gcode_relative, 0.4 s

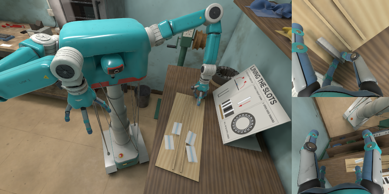R 401 -124 1185, 0 0 -100, 0 100 0, 126, tips 0 -73 123, 72 0 123, 0 72 123, -72 0 123. L 230 539 924, 9 -4 -100, -58 -81 -2, 6, tips 0 9 124, 96 0 108, 0 -11 124, -98 0 106. Base. Camera 767 -35 1605, -66 24 -71, 31 95 3

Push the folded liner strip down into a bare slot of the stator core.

T2 G91 G1 X1.2 Y0.9 Z0.5 A-1.0 B0.9 C-1.4 S11.5
T2 M100 (thumb) 0.0 0.4 0.7
T2 M100 (index) -0.5 0.0 1.0
T2 M100 (middle) 0.0 -8.1 2.5
